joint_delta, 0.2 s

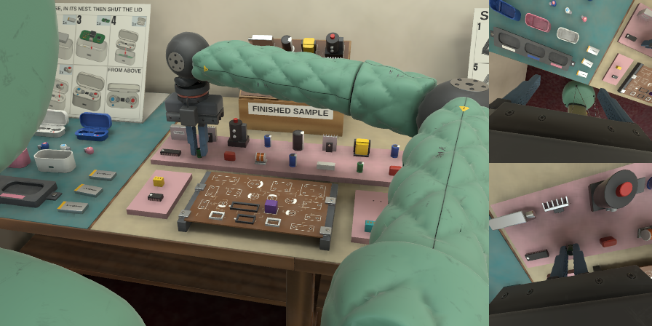R joints 89 25 -87 92 -91 93 -105, 813 12 854, 0 0 -100, -13 -99 0, 11. L joints 92 54 -63 111 101 -116 60, 680 294 1086, 0 0 -100, 0 -100 0, 110. Torso joints 503. Camera -57 -213 1350, 85 12 -52, 12 -99 -4

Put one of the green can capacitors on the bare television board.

R506502504505506507519489
